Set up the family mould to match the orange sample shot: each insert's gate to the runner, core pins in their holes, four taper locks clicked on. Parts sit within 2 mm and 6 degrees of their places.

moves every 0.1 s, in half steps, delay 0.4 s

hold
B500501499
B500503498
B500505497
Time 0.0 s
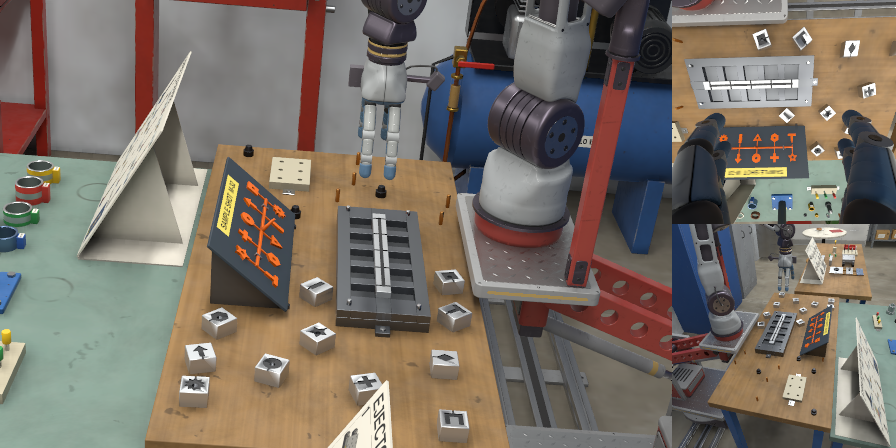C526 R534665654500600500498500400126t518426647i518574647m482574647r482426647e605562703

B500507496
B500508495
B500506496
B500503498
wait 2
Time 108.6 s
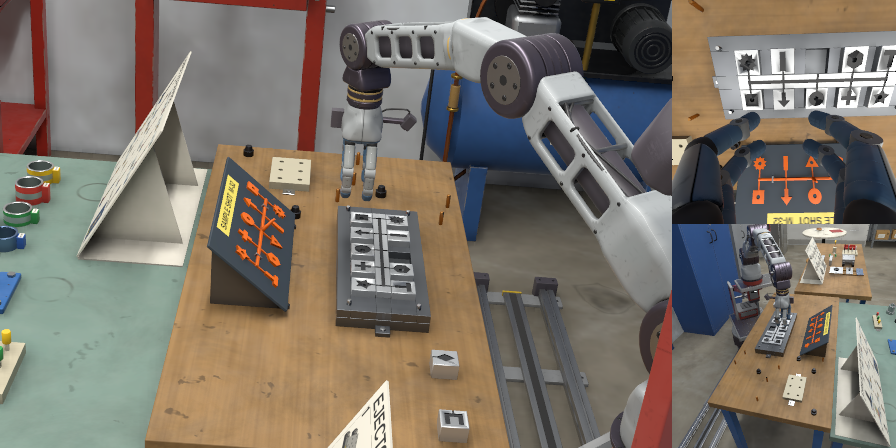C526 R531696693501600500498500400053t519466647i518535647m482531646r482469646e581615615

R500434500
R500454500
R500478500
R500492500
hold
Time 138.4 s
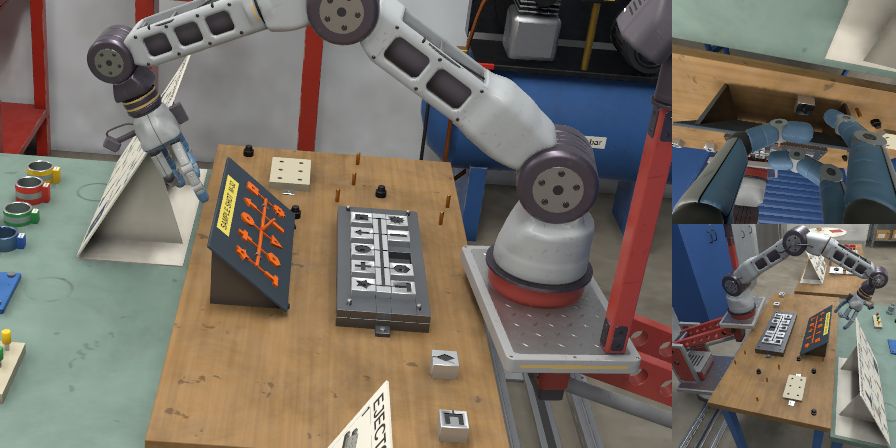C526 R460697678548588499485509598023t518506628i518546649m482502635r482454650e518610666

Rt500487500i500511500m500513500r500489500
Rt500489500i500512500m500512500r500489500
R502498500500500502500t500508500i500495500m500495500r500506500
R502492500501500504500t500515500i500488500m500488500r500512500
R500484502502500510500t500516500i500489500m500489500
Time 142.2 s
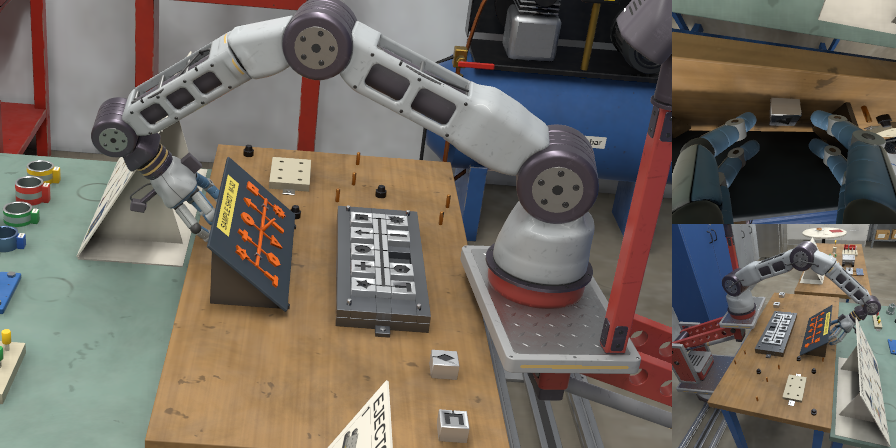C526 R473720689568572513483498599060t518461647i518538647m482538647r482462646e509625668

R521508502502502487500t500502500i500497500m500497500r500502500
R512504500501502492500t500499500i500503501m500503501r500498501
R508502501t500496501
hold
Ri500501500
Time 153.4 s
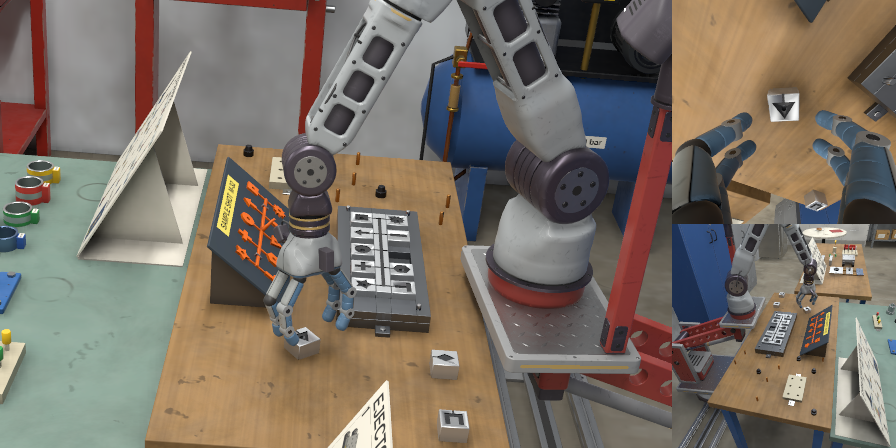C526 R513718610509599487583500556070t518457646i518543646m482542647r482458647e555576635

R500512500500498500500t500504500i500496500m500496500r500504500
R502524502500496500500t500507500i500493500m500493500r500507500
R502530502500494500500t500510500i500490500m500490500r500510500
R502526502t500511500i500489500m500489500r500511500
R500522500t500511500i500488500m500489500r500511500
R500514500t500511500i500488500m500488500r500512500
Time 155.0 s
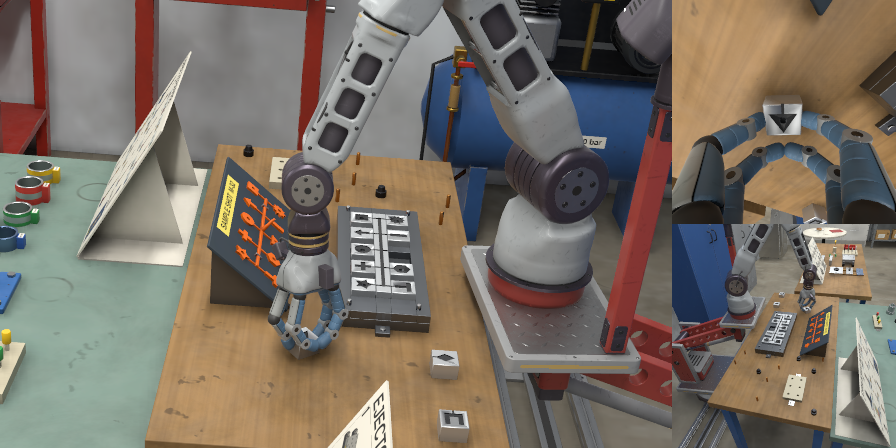C526 R513726610509599487581500558034t518475646i518525646m482506639r482494639e550580633

R492480514
R480456536502502500500
R466434561502504500500
R451420590500506500500
R442418608500506500500
R435416619500508500500
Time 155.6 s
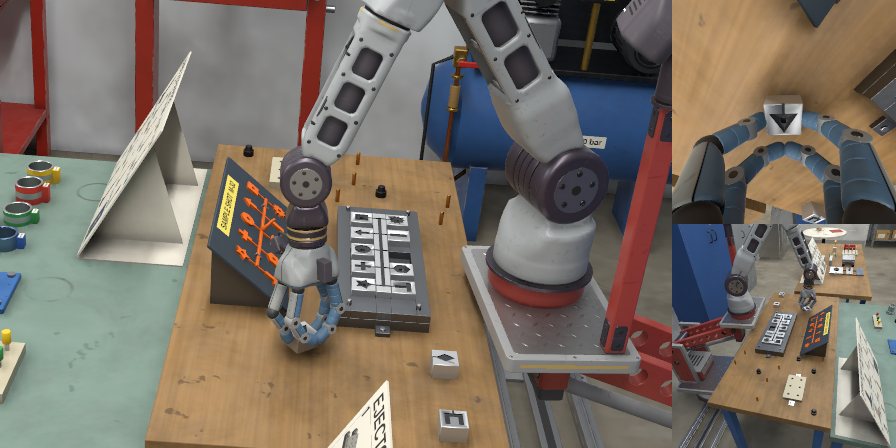C526 R512723612509599487581500558034t518475646i518525646m482506641r482494641e551579634

R434416621500508500500
R432418623502508500500
R432424623502508500500
R434440621500508500500
R437460617500506500500
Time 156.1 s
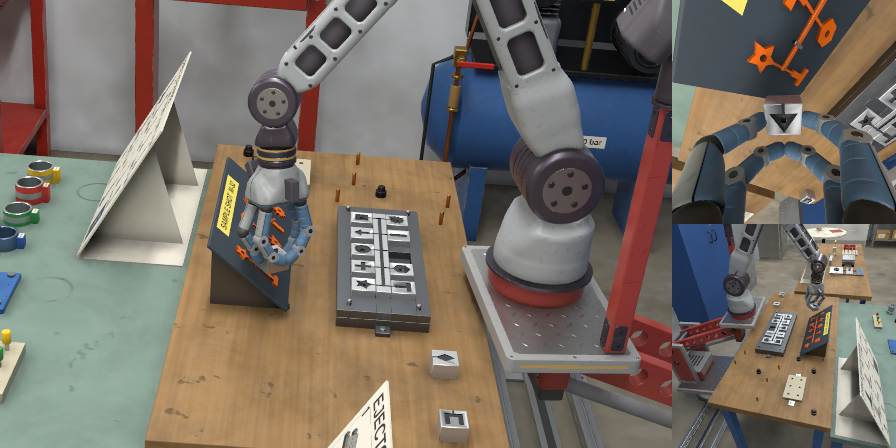C526 R497702639508599486585500553034t518475646i518525646m482506641r482494641e559573649

R446480597502506500500
R458492574
R473498545500502502500
R488498522
R495498507
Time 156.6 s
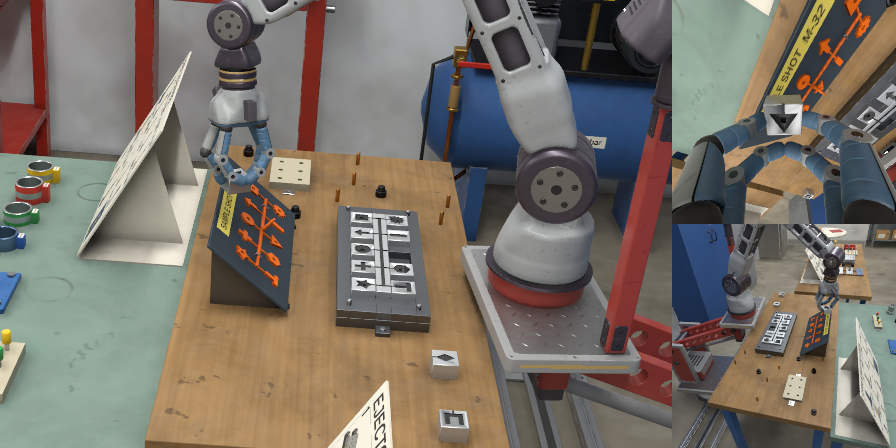C526 R480686671508599485588500547034t518475646i518525646m482506641r482494641e556575662

R498500502502500500500
hold
hold
hold
B499497502
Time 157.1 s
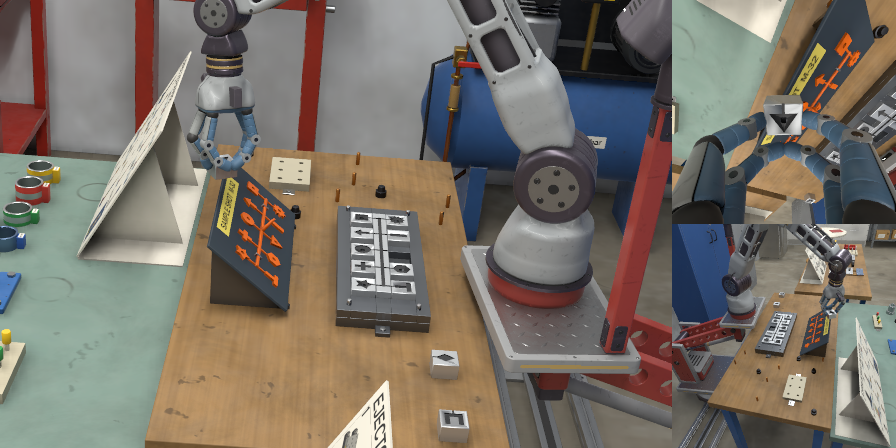C526 R475686679507599485589501546034t518475646i518525646m482506641r482494641e551578667

B499493507
B499487512
B498482517
B497477521
B496472526
B495466530
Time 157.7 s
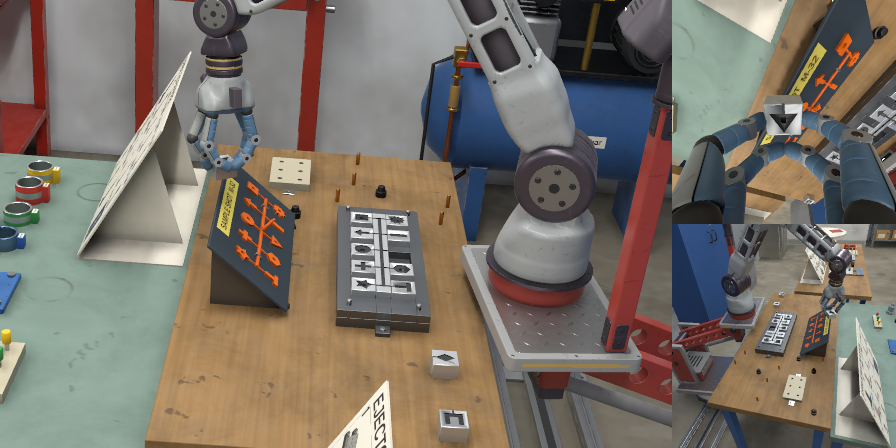C526 R475686678508599486588500547034t518475646i518525646m482506641r482494641e551578668

B493461535
B491457539
B489453542
B486448545
B484444548
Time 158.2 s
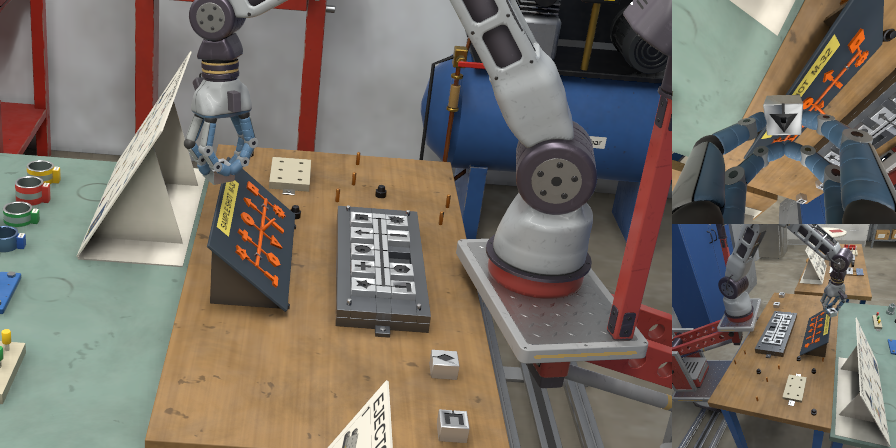C526 R474686674509599486584500555034t518475646i518525646m482506641r482494641e551578670

B481441552
B477440554
B473438556
B470436557
B467435558
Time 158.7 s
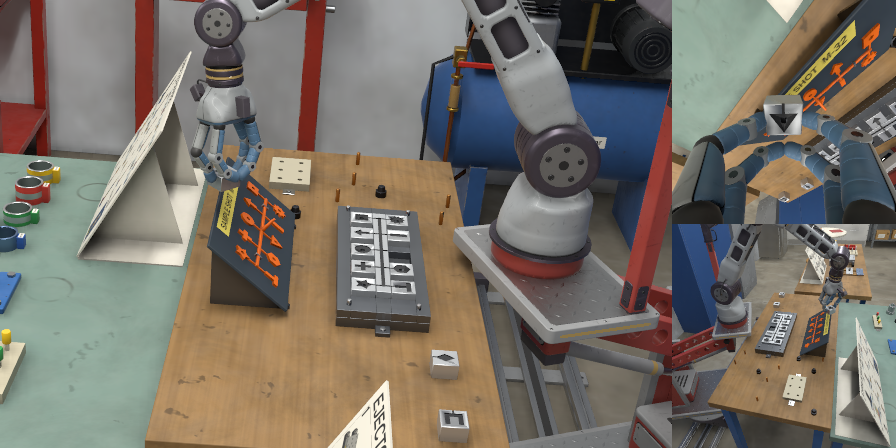C526 R478686669511599488573500568034t518475646i518525646m482506641r482494641e553578677

B463436559
B459437560
B457439560
B455441560
B453445559
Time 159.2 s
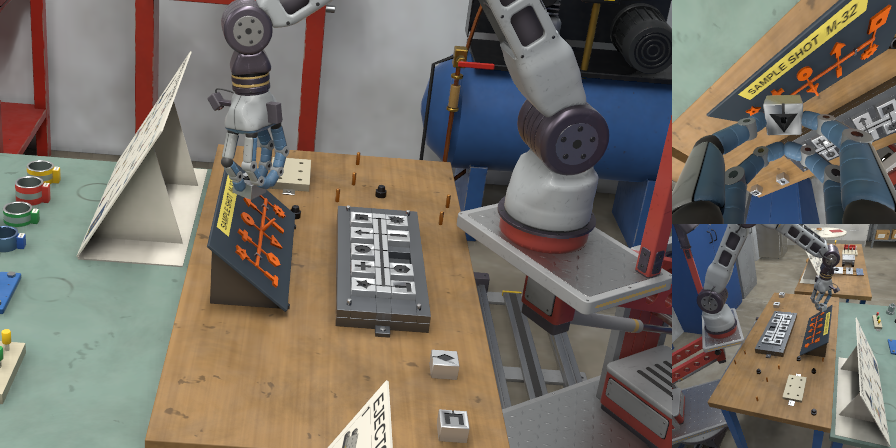C526 R491686665513599491557500582034t518475646i518525646m482506641r482494641e562578688

B451448557
B451452555
B452456553
B453461551
B454465549
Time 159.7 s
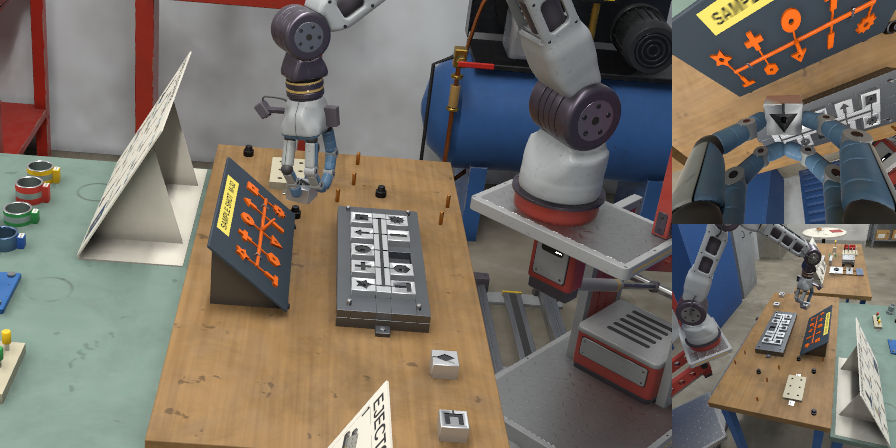C526 R513686665515599494538500593034t518475646i518525646m482506641r482494641e577578703

B456469546
B459473542
B463477538
B466481534
B470484530
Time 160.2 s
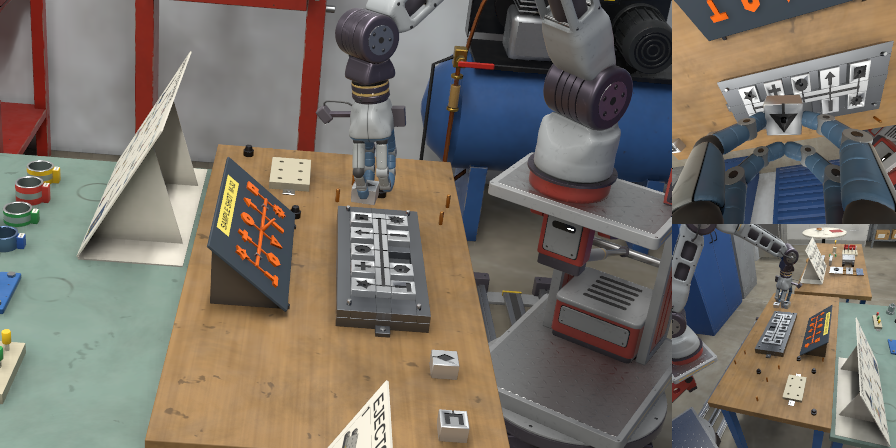C526 R539686668516599497519500598034t518475646i518525646m482506641r482494641e594578719

B475487526
B479490521
B484493516
B488495511
B494497507
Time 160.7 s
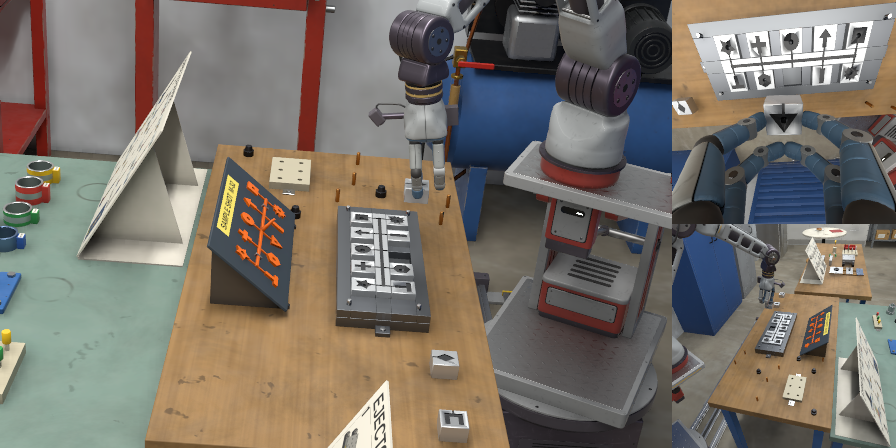C526 R560686673516599499507500600034t518475646i518525646m482506641r482494641e608578731

hold
hold
hold
hold
R500502500
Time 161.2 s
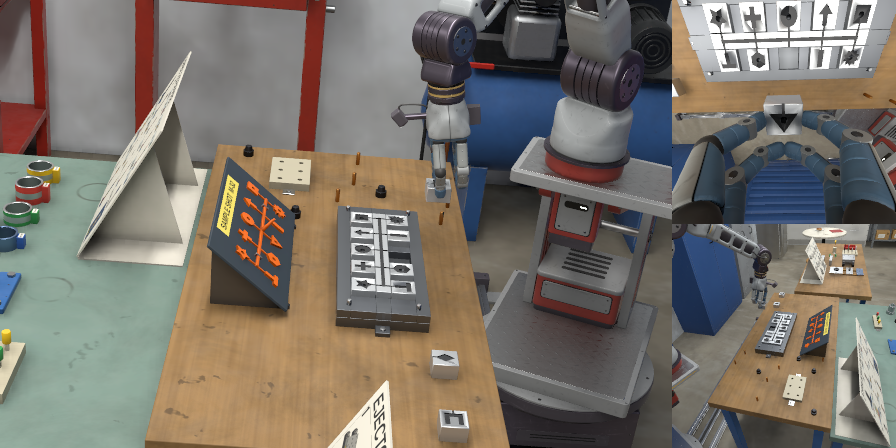C526 R568686675516599500502500600034t518475646i518525646m482506641r482494641e614578736

R498508500
R494526503
R485548505500500502500
R467572510503500506500
R456586514505500507500
R460584513506502509500
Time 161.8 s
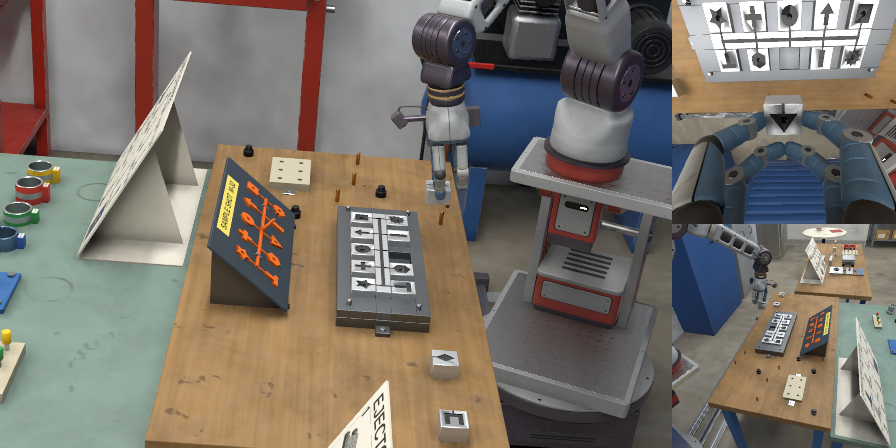C526 R567687674516599500502500600034t518475646i518525646m482506641r482494641e613578735

R469572509506502509500
R485546505503500508500
R494524503
hold
R500502500
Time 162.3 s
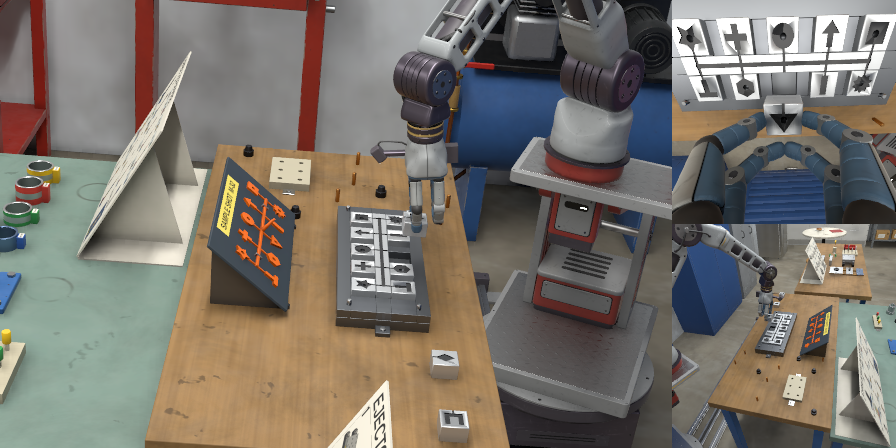C526 R559706677512599503502497600034t518475646i518525646m482506641r482494641e605586729

hold
hold
hold
R500500500
R500504500
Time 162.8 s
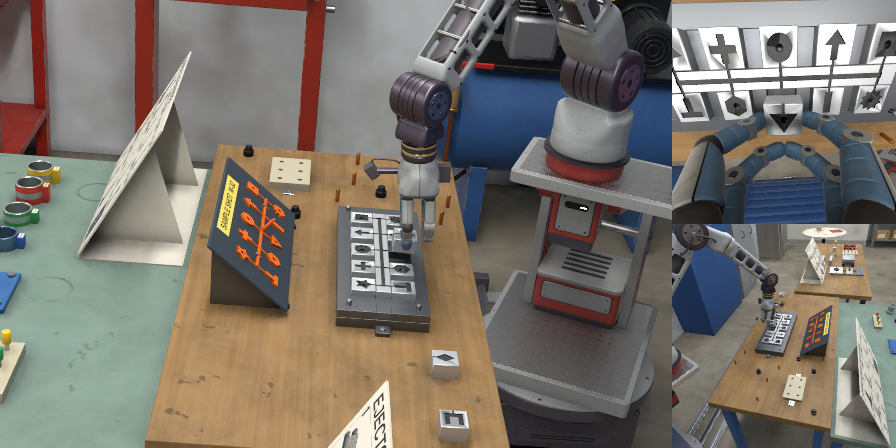C526 R557713678509599504503496600034t518475646i518525646m482506641r482494641e602589727

R498508498502500500500
R498510498
R498510500
R498508500
R496508501
R494506499
R496504501
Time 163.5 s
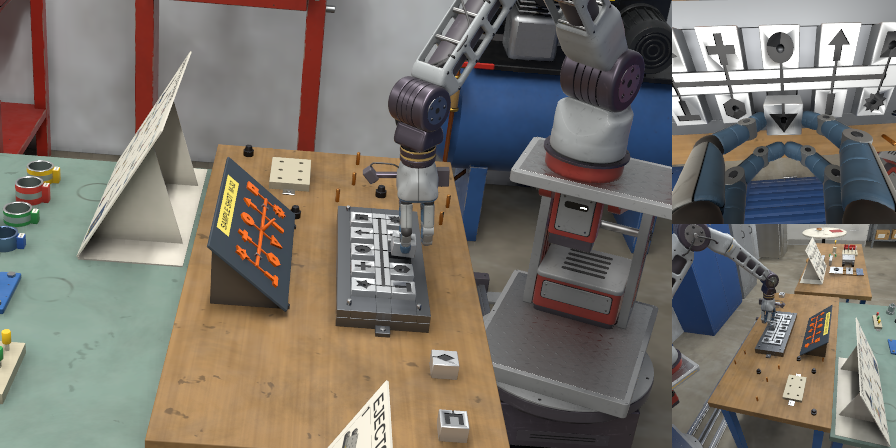C526 R557715678509599505503495600034t518475646i518525646m482506641r482494641e601590726

R500504500
R500504498
R499506496
R500506498497500496500
R498506502493500493500
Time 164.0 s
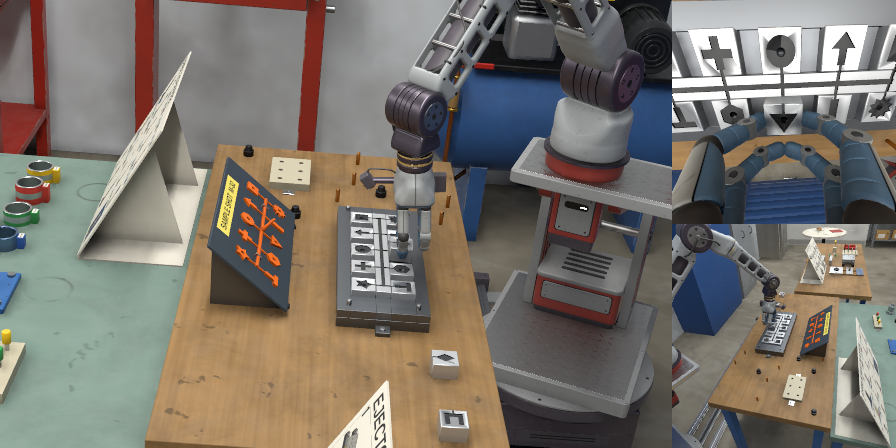C526 R556717678509599505503495600034t518475646i518525646m482506641r482494641e600592725

R496508503493500493500
R498506502493500493500
R498504502
hold
R502500500500500498500
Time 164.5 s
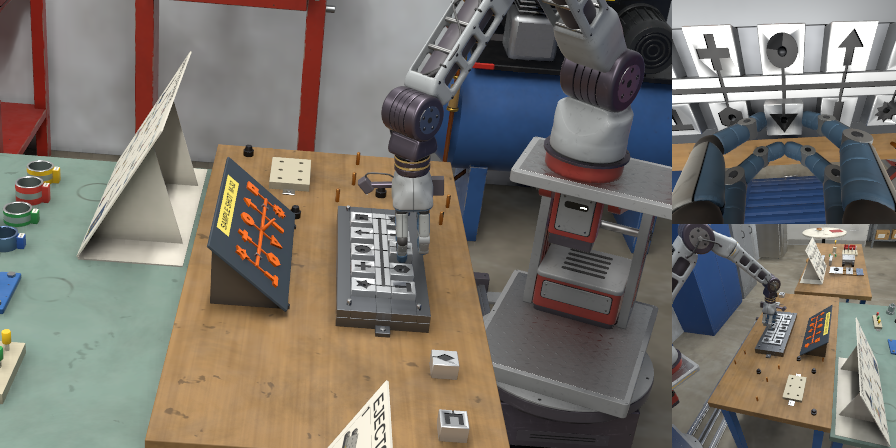C526 R556719678512599503502497600034t518476646i518525646m482506641r482494641e598593725

hold
R500500500500500500500
hold
R500502500t500512497i500483495m500496498r500504498
Rt500502500i500497500m500499500r500501500
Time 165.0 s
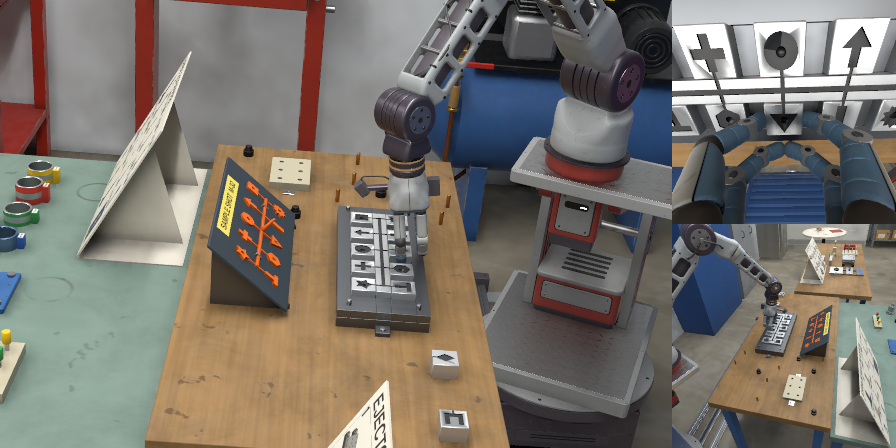C526 R556720678516599499502500600034t518476646i518526646m482506641r482494641e597594725

R500500500t500500499i500501500m500501500r500499500
Rt500500499
R500498500i500501500m500501500r500499500
R500492500t500499500i500501500m500501500r500499500
R500484500t500497500i500504500m500504500r500496500
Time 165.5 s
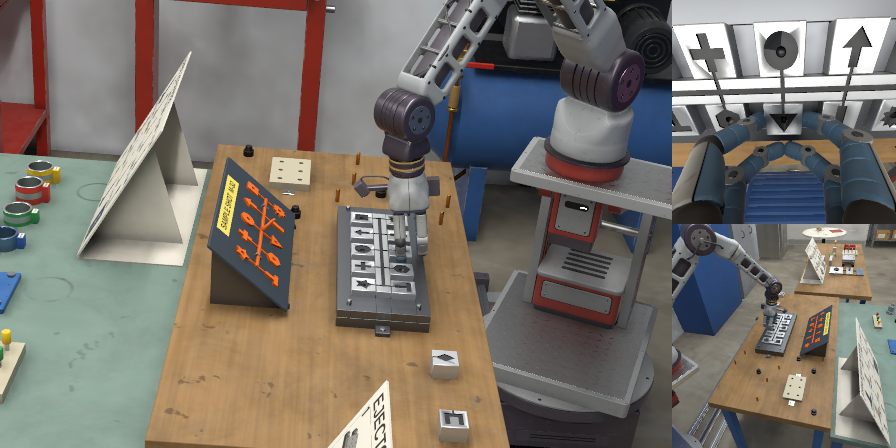C526 R556720678516599500502500600035t518474647i518525646m482507641r482494641e597594725

R500474500t500492500i500508500m500514503r500486503
R500474500i500506500m500520504r500480504
R500484500t500497500i500503500m500518504r500482504
Rt500501500i500499500r500488502
Rm500506501
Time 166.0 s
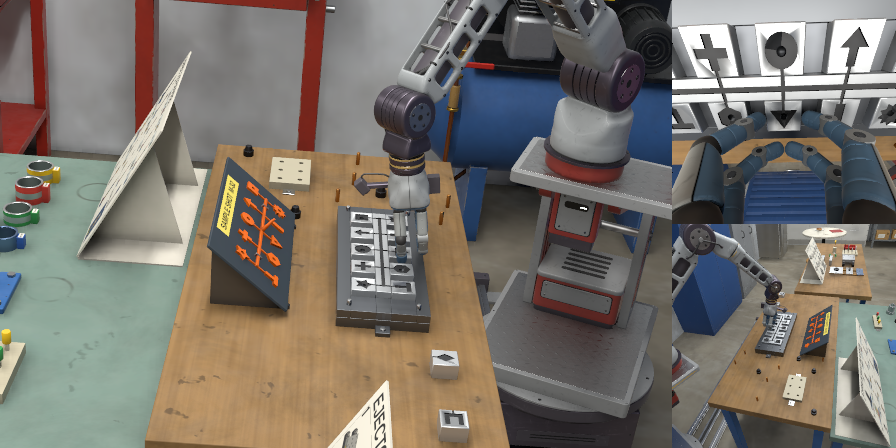C526 R556719678516599500502500600040t518472646i518529646m482509642r482491642e597593726

Ri500498500
R500498500t500502500i500498500m500497500r500503500
R500496500t500504500i500495500
R503492508m500496500r500504500
R510486523t500504500i500495500m500496500r500503500
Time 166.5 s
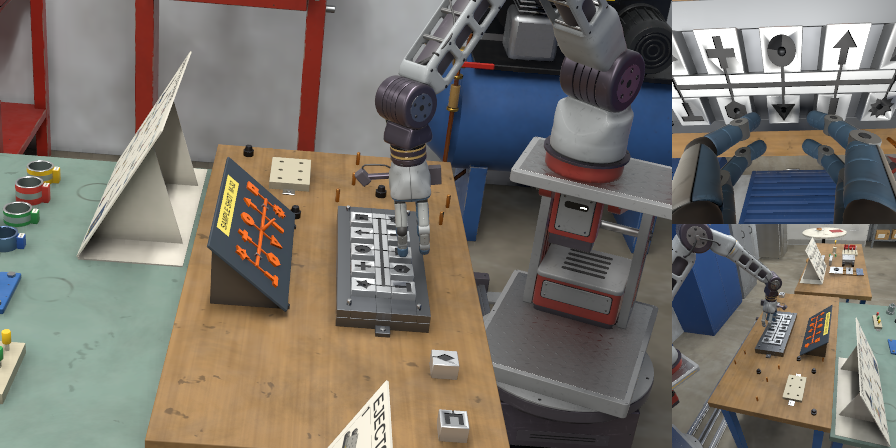C526 R556715678516599499502500600050t518467646i518533646m482530646r482470646e599591727

R520484543t500504500i500496500
R535490571500500498500t500501500r500502500
R545496596501500496500t500507499i500489498m500490498r500511498
R552500613501500494500t500501500i500499500m500500501r500501500
R554504621500498490500t500504500i500494499m500494499r500505499
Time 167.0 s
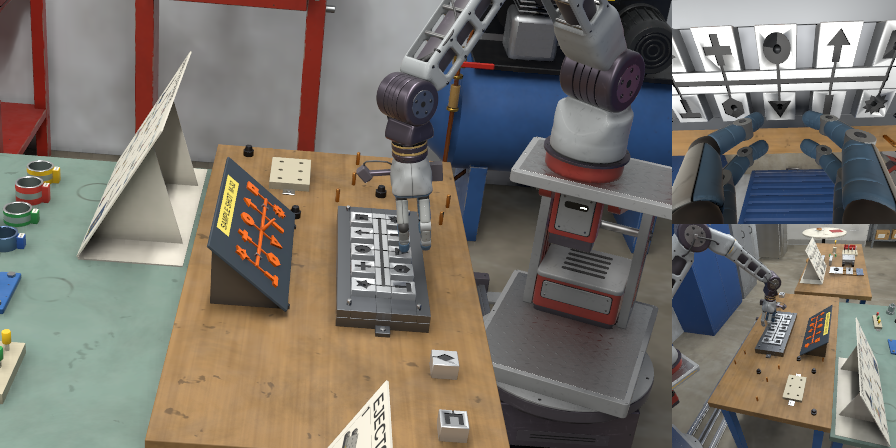C526 R556714680516599499502500600040t518471646i518528646m482527646r482473646e600589729

R554508623500498488500t500498501i500504501m500505501r500495501
R550514613502500487500r500496501
R542518592502500487500
R530520568500500490500
R517514540501500494500
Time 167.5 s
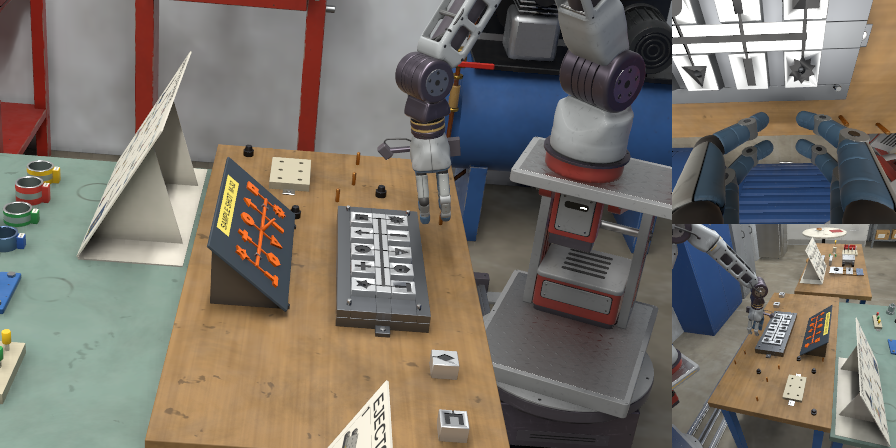C526 R568712706520598499502500600029t518476646i518521646m482521646r482479645e606579743

R507506517
R503502506
hold
hold
hold
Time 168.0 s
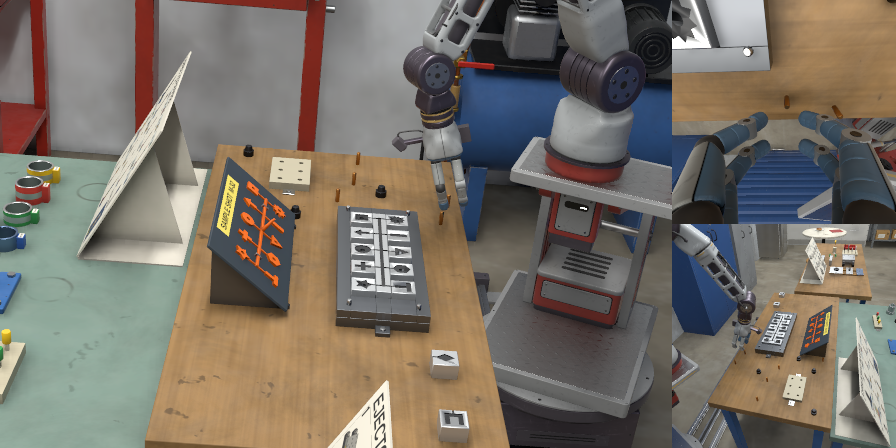C526 R579716727529596499502501600033t518475647i518524646m482525647r482475646e605576752

hold
R500514500t500503500i500497500m500497500r500502500
R502526500t500505500i500495500m500495500r500504500
R502530500t500505500r500504500
R502528500t500505500i500495500m500495500r500504500
R500522500t500505500i500495500m500495500r500504500
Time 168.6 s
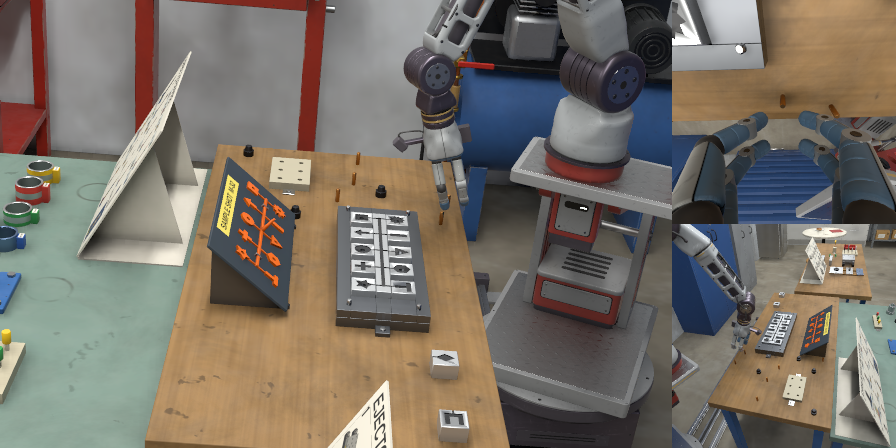C526 R579717728529596500502500600033t518475647i518524646m482525647r482475646e605576752

R500514500t500505500i500495500m500495500r500504500
Rt500505500i500495500m500495500r500504500
Rt500505500i500495500m500495500r500504500
Rt500505500i500495500m500495500r500504500
Rt500505500i500495500m500495500r500504500
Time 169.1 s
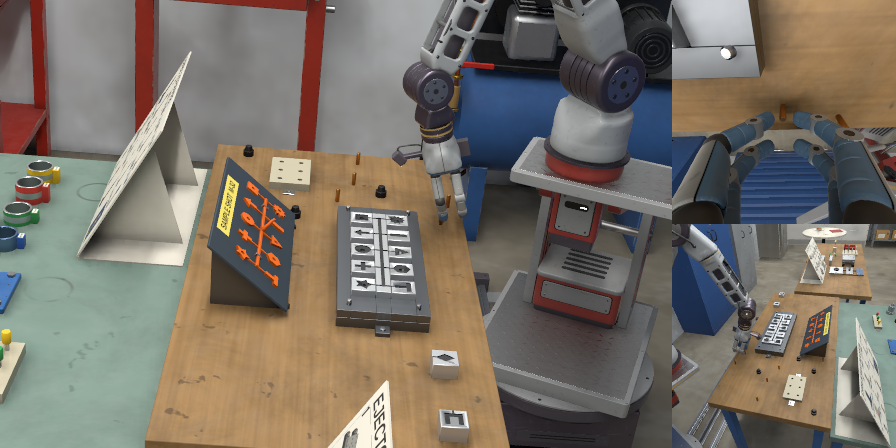C526 R579724728529596500502500600018t518483647i518517647m482518647r482481646e600580749

Rt500505500i500495500m500495500r500504500
Rt500500499i500500499m500495500r500504500
Rt500499499i500500499m500495500r500505500
Rm500496500r500505500
Rm500497500r500505500
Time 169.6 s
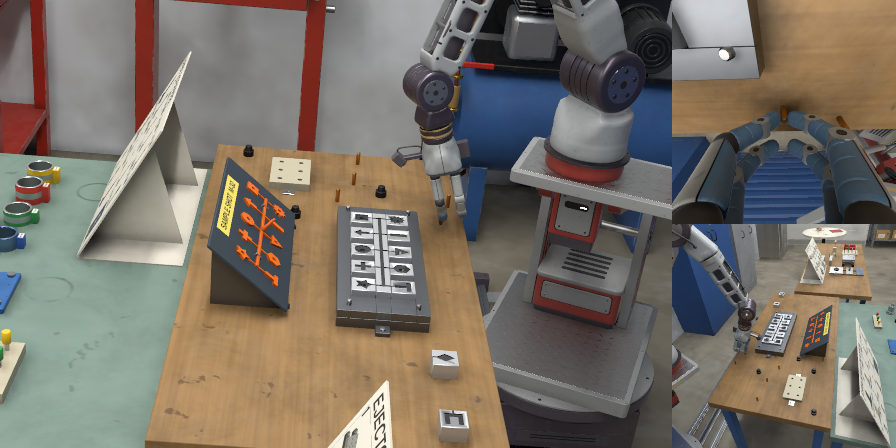C526 R579724728529596500502500600005t518490647i518511647m482511647r482487646e600580749

Rr500505500
Rt500503499i500495498m500494497r500504498
Rt500505498i500493497m500492496r500506496
hold
Ri500494498r500506497
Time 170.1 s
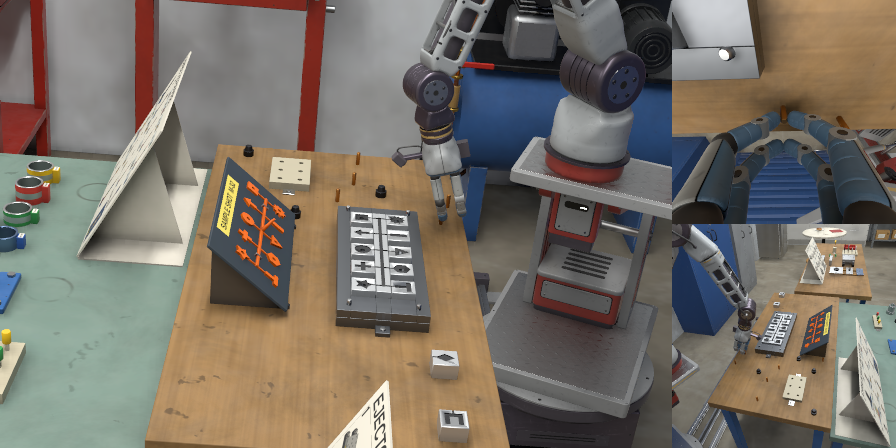C526 R579724728529596500502500600006t518489646i518512647m482506647r482492647e600580749

Rm500493497
hold
R500494500
R500484500
R495462497
R490442492
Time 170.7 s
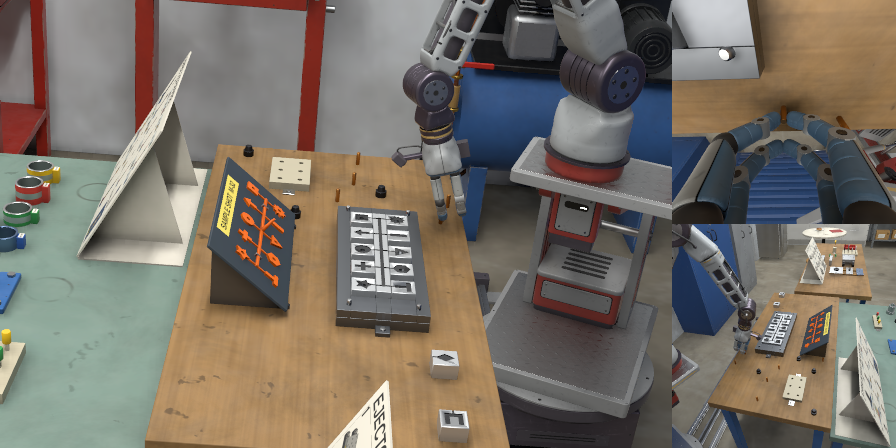C526 R579724728529596500502500600004t518490646i518510646m482505646r482493646e600580749

R474438476
R452448460500500498500
R433470443
R422488435502500498500
R424506436
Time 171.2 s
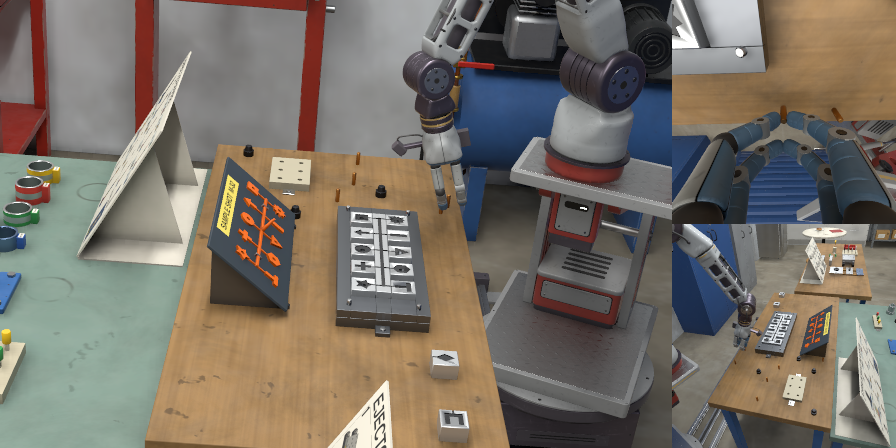C526 R578717727529596500502500600004t518490646i518510646m482505646r482493646e605576752

R438514448
R461514464
R478510481500500500500
hold
R498502498
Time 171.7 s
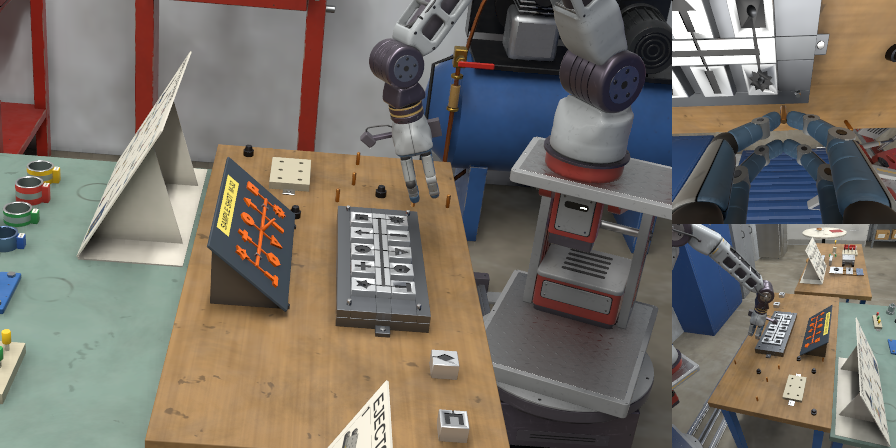C526 R561710713530595500502499600004t518490646i518510646m482505646r482493646e599582746

R500500500
hold
hold
hold
R498502500
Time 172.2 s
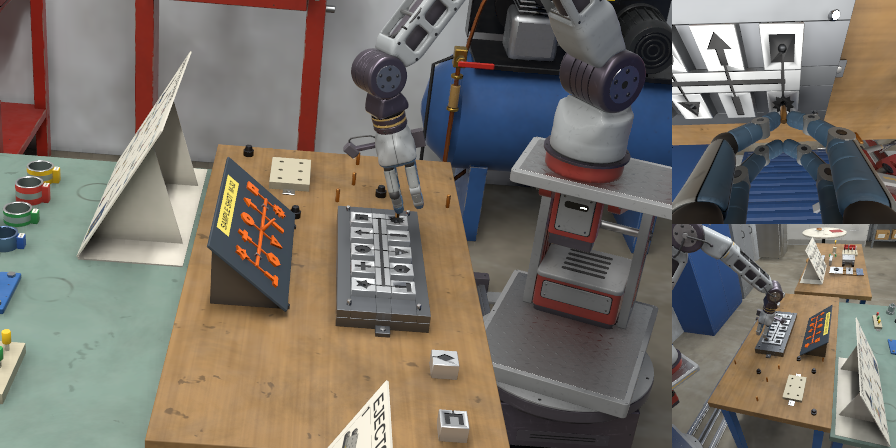C526 R555712708531595501502499600004t518490646i518510646m482505646r482493646e594586742

R496504501
R496504501
R500502500
R502502500
R502502500
R502502500
R502504500
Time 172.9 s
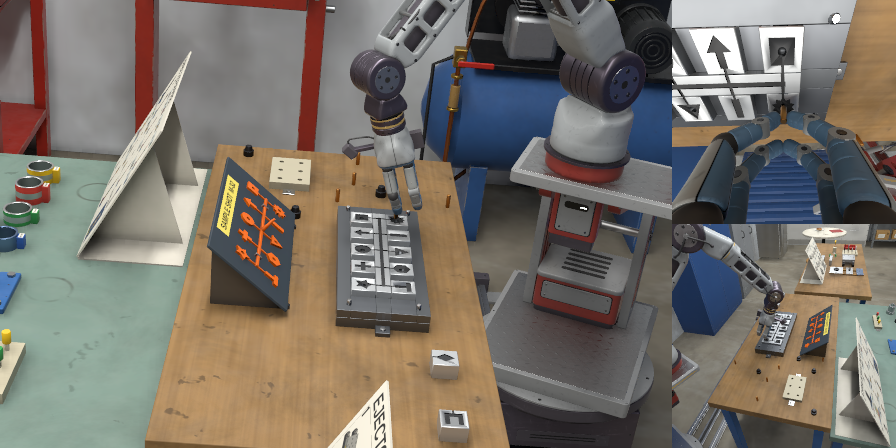C526 R555713708531595501502499600004t518490646i518510646m482505646r482493646e594586742

R500504500
R500504500
R498506500
R498508500
R500508500
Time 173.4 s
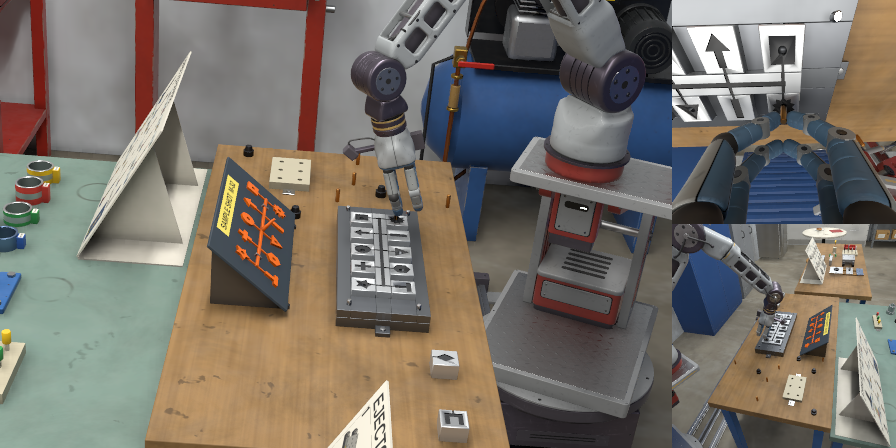C526 R555713708531595501502499600004t518490646i518510646m482505646r482493646e594587742

R500508500
R500510500
R500508500
R500504500
hold
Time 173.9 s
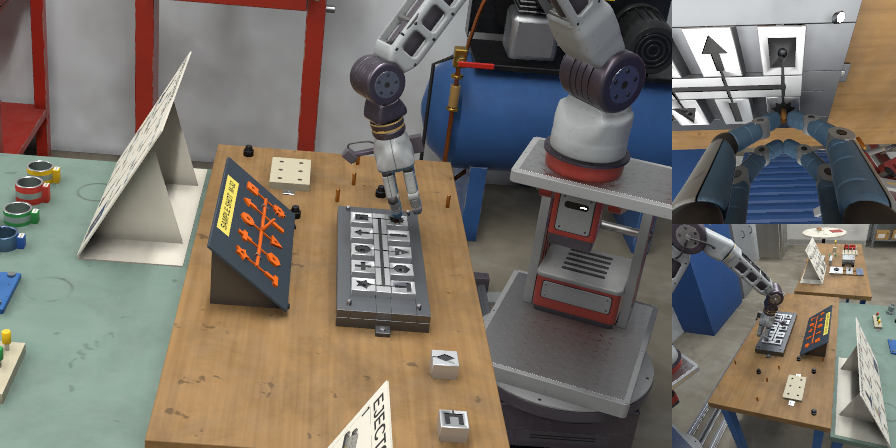C526 R555715708531595501502499600004t518490646i518510646m482505646r482493646e593587742

hold
Ri500496499m500494498r500505498
Rt500501499i500498499m500498499r500502499
Rt500499500i500500499m500501500r500499500
Ri500501500
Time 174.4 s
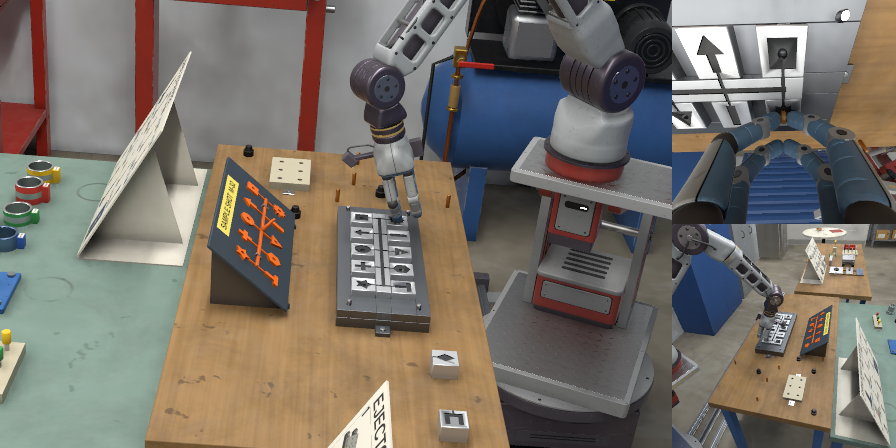C526 R555717708531595501502499600004t518490646i518510646m482505646r482493646e592588741

Rt500499500m500501500r500499500
R500498500t500499500i500501500m500501500
R500494500t500497500i500503500m500503500r500497500
R500490502t500494500i500506500m500508500r500493500
R503482506t500491500i500510500m500514500r500489500
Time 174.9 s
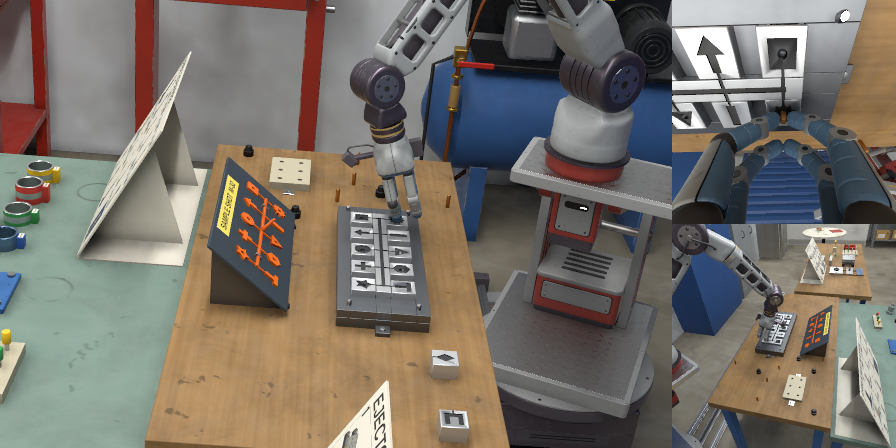C526 R555717708531595501502499600006t518489646i518511646m482506647r482491646e592588741

R510476512500498500500t500489500i500512500m500515500r500487500
R526480532498494500500m500512500
R542490556500488500500t500496500i500504500
R559496583500484500500m500503500
R572502601500480500500
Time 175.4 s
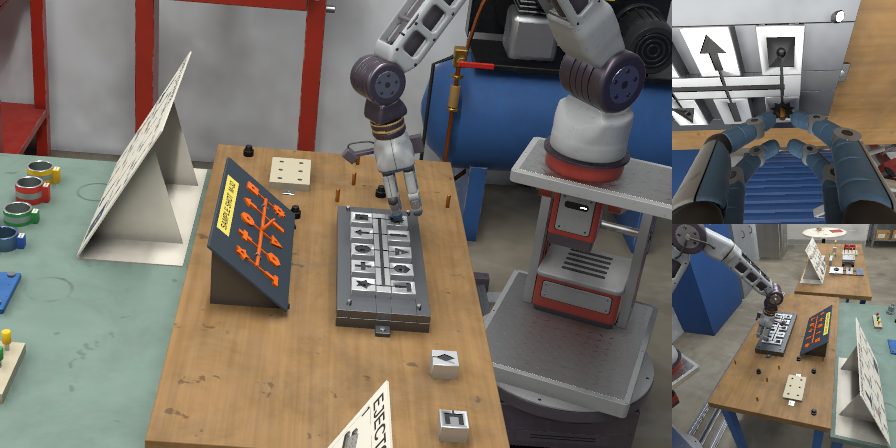C526 R555714708531595501502499600018t518482646i518517646m482513647r482485646e593587742

R578508610500480500500
R577516606500480500500
R567520592500482500500
R553522570500486500500
R532516543502492500500
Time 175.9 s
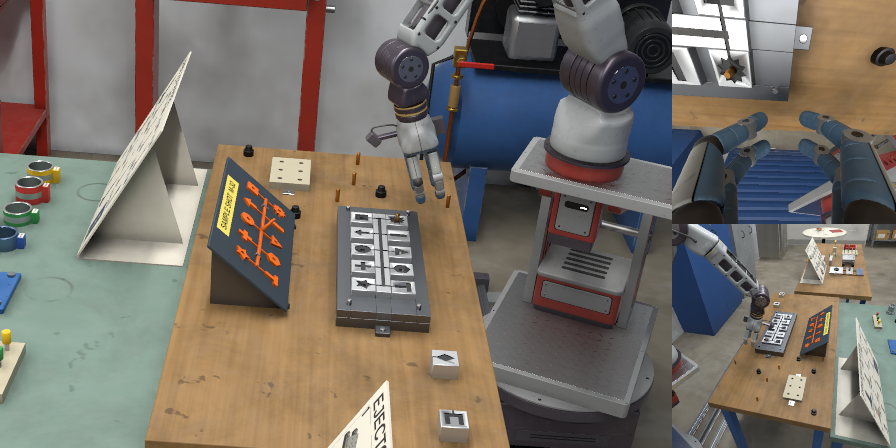C526 R568712726530595503490500600034t518475646i518525646m482525647r482475646e602578751

R516508522502496500500
hold
hold
hold
hold
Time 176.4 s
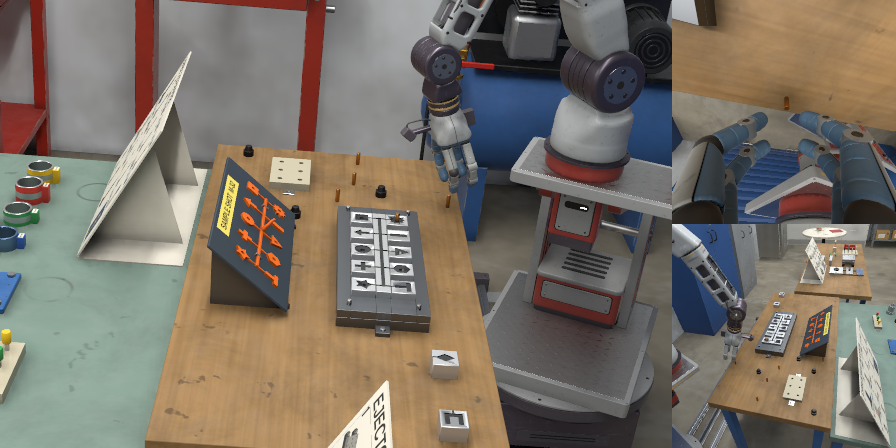C526 R584716747529595506477501597034t518475646i518525646m482525647r482475646e608573760

hold
hold
R500514500t500501500m500498500r500501500
R502526500500500502500t500504500i500496500m500495500r500504500
R502530500m500495500
R502528502t500504500m500495500r500504500
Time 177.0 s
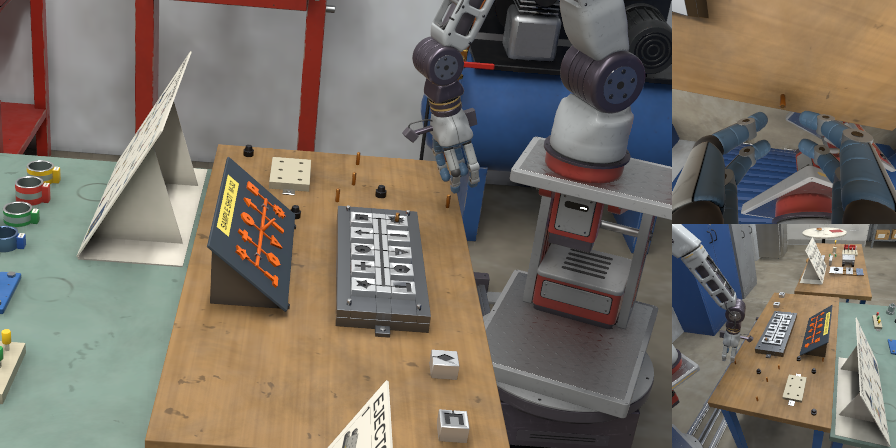C526 R584717748529595507476500597034t518475646i518525646m482525647r482475646e608573760

R500522500t500504500i500496500m500495500r500504500
R502514500t500504500m500495500r500504500
R500506500t500504500i500496500m500495500r500504500
Rt500504500i500496500m500495500r500504500
Rt500504500i500496500m500495500r500504500
